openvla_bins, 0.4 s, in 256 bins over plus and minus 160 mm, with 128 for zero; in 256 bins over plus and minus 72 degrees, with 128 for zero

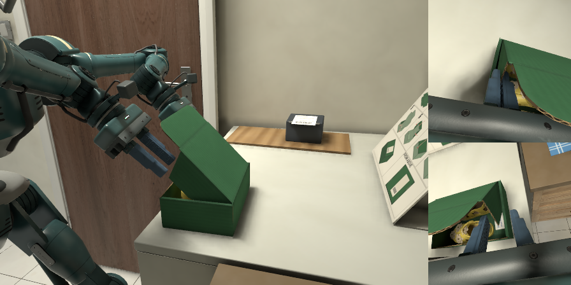R -95 40 596, 73 66 17, -21 45 -87, 34. L -22 -4 788, 69 72 6, -23 30 -93, 1. Base. Camera 382, -3 -94 -33

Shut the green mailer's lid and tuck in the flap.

119 129 102 184 109 138 92 128 128 128 128 128 128 9 128 128 128
